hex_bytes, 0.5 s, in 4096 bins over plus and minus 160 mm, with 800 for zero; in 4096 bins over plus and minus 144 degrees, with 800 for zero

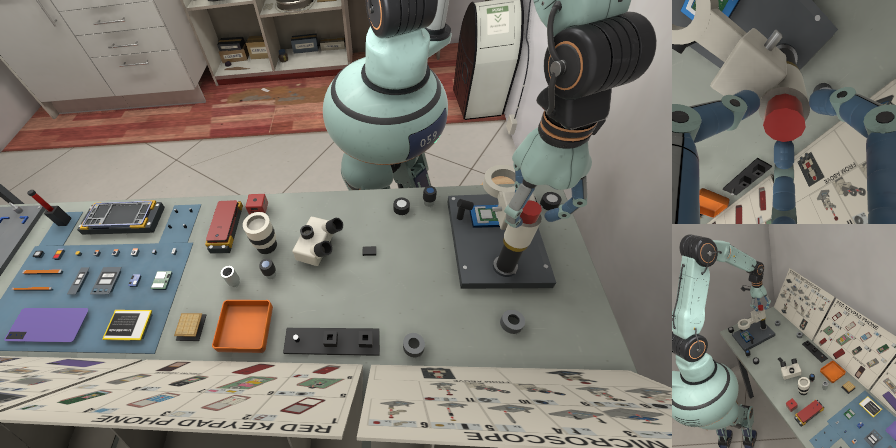R 246 493 381, 0 100 -1, 13 0 -99, 44, tips 0 -30 147, 26 15 147, -26 15 146. Base. Camera 1514, -10 79 61, 99 13 0

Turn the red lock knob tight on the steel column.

8008008007FF8017A6B548008268007E17ED80081C7EB804800800800
